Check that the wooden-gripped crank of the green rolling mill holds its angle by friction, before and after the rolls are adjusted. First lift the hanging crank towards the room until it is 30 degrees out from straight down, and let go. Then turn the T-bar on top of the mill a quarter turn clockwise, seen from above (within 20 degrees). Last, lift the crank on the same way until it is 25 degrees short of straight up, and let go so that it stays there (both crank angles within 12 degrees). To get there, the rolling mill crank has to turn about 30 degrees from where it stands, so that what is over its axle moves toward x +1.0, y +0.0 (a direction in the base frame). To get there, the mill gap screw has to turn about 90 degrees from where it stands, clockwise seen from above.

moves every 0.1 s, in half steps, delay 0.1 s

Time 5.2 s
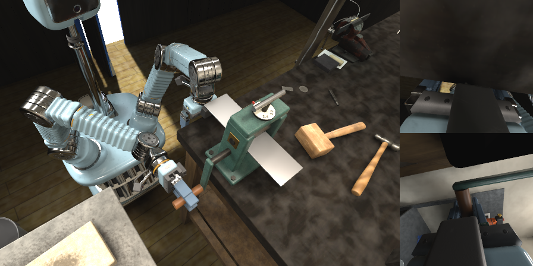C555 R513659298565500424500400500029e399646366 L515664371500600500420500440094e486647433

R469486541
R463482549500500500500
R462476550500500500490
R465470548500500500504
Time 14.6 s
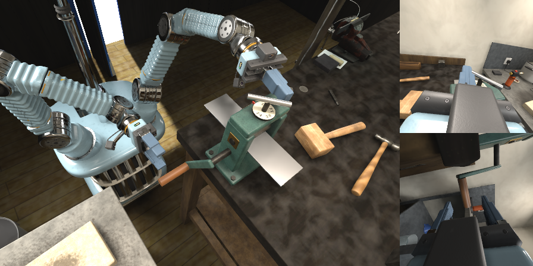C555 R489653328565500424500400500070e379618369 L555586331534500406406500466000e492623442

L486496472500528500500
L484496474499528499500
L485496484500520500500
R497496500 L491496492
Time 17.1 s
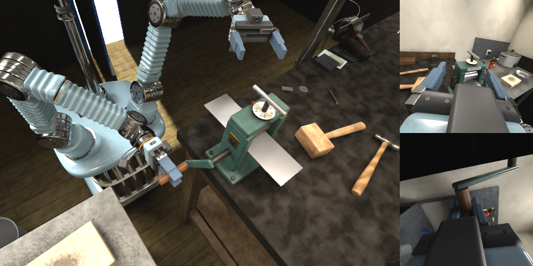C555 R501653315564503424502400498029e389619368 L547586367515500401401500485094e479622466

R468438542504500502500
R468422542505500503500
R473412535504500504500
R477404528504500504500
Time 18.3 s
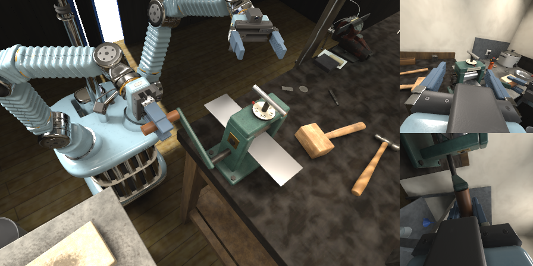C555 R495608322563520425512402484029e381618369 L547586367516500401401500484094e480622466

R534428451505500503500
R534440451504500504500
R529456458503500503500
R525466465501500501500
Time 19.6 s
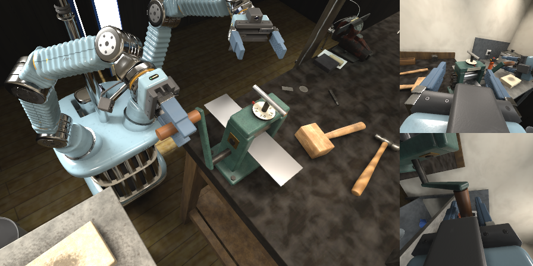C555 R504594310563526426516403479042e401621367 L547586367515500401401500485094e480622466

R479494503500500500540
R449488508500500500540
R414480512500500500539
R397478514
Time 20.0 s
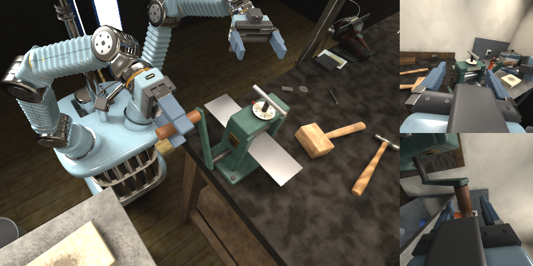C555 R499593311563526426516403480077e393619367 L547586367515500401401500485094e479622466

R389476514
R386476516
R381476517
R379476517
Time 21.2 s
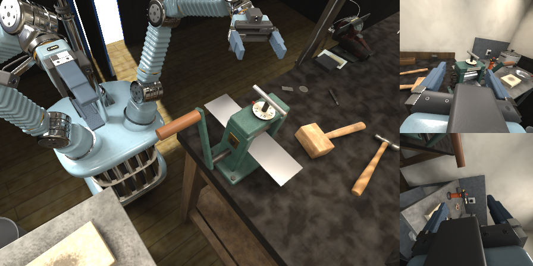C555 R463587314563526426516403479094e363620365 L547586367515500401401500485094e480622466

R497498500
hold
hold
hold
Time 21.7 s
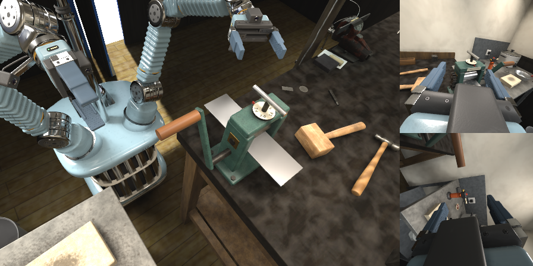C555 R463587314563526426516403479094e363620365 L547586367515500401401500485094e480622466

done
